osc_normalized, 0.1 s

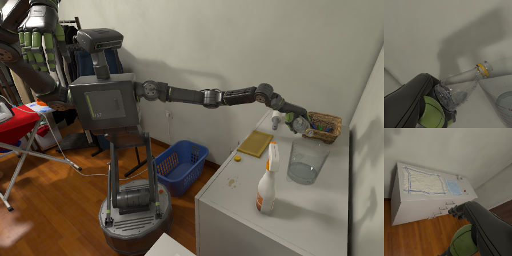R 426 9 467, 0 0 -100, 100 0 0, 96, tips 15 -12 123, 21 106 124, 4 106 125, -13 107 122, -28 104 102. L 404 835 135, 25 26 -93, -25 -91 -32, 16, tips 16 -31 121, 20 -65 124, 3 -58 124, -12 -63 121, -28 -86 110. Camera 1033 276 562, -86 13 -49, 17 99 -3

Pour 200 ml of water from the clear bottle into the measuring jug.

[0.000, 0.000, 0.000, 0.000, 0.000, 0.000, -1.00, 0.000, 0.000, 0.000, 0.000, 0.000, 0.000, 0.000, 0.000, 0.000, 0.000, 0.000, 0.000, 0.000, 0.000, 0.000, 0.000, 0.000, 0.000, 0.000, 0.000, 0.000, 0.98, 0.000, 0.000, 0.000, 0.000, 0.000, 0.000, 0.000, 0.000, 0.000, 0.000, 0.000, 0.000, 0.000, 0.000, 0.000]
